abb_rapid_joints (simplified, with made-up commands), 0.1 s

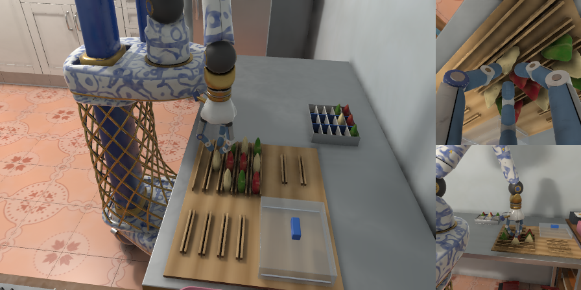R joints 48 34 -10 125 14 21 -88, 266 -310 80, 0 -1 -100, 94 34 0, 21, tips 0 -18 147, 16 9 147, -16 9 147. Torso joints 580. Base. Camera 354 -1044 629, -10 80 -60, 99 13 2
MoveAbsJ [47.6,34.3,-9.7,124.8,14.0,21.4,-88.3], v10, fine, tool0;
g_MoveTo 20.5;
Set_thumb [0.0,-18.4,146.8];
Set_index [15.8,8.9,146.7];
Set_middle [-15.9,8.8,146.6];
Set_torso [579.5];
Set_base [0.0,0.0,0.0];

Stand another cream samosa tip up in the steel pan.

MoveAbsJ [48.2,36.2,-8.9,124.6,14.4,19.5,-88.6], v80, fine, tool0;
g_MoveTo 20.7;
Set_thumb [0.0,-18.5,146.8];
Set_index [16.0,8.9,146.7];
Set_middle [-16.1,8.8,146.5];
Set_base [-0.1,-0.1,0.0];
